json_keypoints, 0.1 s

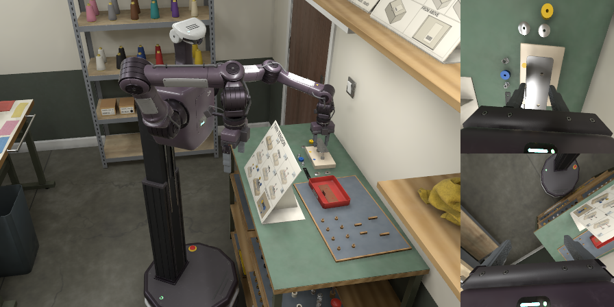R 396 -347 496, 0 0 -100, 0 100 0, 110. L 544 490 95, 0 0 -100, 88 48 0, 47. Base. Camera 792 -1378 1238, -31 78 -55, 93 36 -1
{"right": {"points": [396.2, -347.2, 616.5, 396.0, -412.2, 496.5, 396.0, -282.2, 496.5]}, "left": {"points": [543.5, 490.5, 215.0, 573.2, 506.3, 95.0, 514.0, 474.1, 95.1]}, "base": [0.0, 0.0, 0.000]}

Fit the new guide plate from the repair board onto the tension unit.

{"right": {"points": [396.1, -347.1, 616.5, 395.9, -412.1, 496.5, 396.0, -282.1, 496.5]}, "left": {"points": [543.8, 490.9, 210.8, 569.5, 504.3, 90.8, 518.0, 476.7, 90.9]}, "base": [0.0, -0.1, 0.000]}
